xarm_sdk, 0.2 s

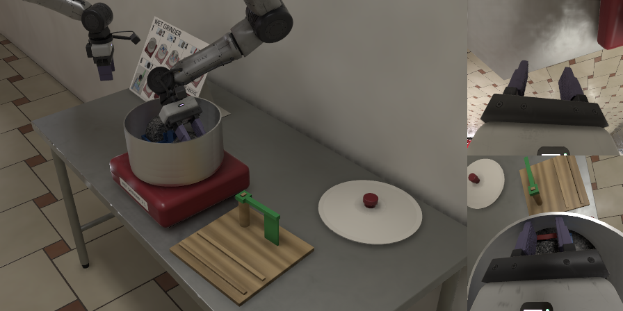R 33 -159 221, -37 -68 -63, -87 49 0, 36. L 223 244 263, 0 0 -100, -86 -50 0, 56. Base. Camera -1054 -811 987, 75 37 -55, 42 -91 -4
right.set_servo_cartesian([32.8, -158.5, 221.3, -179.6, -50.6, -119.3])
right.set_gripper_position(323)
left.set_servo_cartesian([223.0, 243.8, 262.8, 179.7, -0.1, -59.9])
left.set_gripper_position(504)
base.move(0.0, 0.0, 0.0)

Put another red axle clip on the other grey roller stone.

right.set_servo_cartesian([32.1, -159.8, 214.4, -180.0, -50.1, -119.1])
right.set_gripper_position(0)
left.set_servo_cartesian([222.6, 243.4, 263.1, 179.7, -0.1, -59.9])
base.move(-0.1, -0.1, 0.0)
